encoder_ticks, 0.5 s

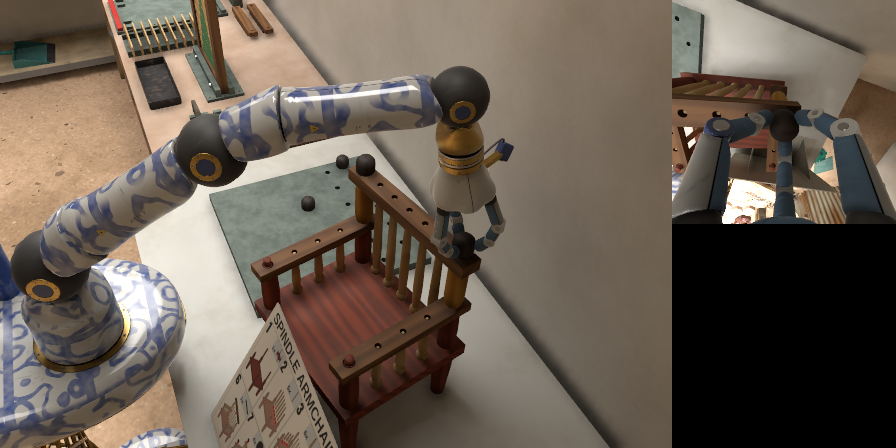R joints 16 48 -11 35 8 89 79, 649 -214 402, 14 -6 -99, -20 -98 3, 29, tips 0 -22 146, 19 11 147, -19 12 146. Torso joints 589. Base. Camera 228 -773 1064, 26 68 -68, 93 -37 -1
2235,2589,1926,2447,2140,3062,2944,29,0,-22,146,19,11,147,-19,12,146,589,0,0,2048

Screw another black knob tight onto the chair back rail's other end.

2202,2593,1826,2450,2222,3064,3629,14,0,-16,144,9,9,142,-10,6,143,589,0,0,2048
